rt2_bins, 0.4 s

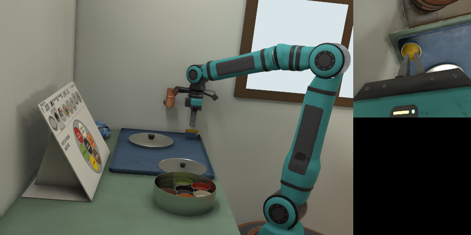R 452 -267 75, 1 0 -100, -10 99 0, 13. Camera 516 1438 511, 1 -97 -24, -99 -3 10

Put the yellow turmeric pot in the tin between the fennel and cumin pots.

0 128 128 128 128 128 128 225
